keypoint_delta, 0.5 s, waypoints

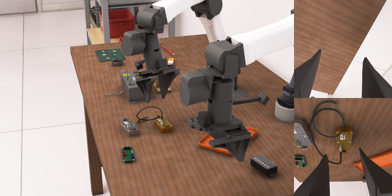R 8 613 1439, 20 92 -34, 84 2 55, 56. L 192 591 1049, -3 100 0, 38 1 -93, 75. Camera 706, -1 39 92, 100 3 0

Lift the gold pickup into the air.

R523542503504477467504481450
